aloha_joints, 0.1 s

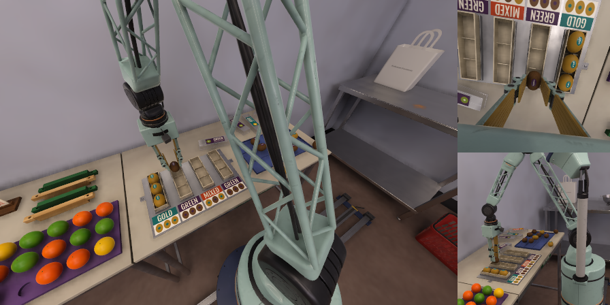R joints -17 24 127 0 30 17, 581 167 942, 0 0 -100, 0 100 0, 41. Torso joints 63. Base. Head -30 46. Camera 50 170 1493, 60 -35 -72, -50 -87 0
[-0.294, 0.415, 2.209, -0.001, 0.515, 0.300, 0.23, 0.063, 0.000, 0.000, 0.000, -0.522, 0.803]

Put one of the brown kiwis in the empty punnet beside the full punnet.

[-0.294, 0.423, 2.211, -0.002, 0.506, 0.301, 0.22, 0.063, 0.000, 0.000, 0.000, -0.522, 0.804]
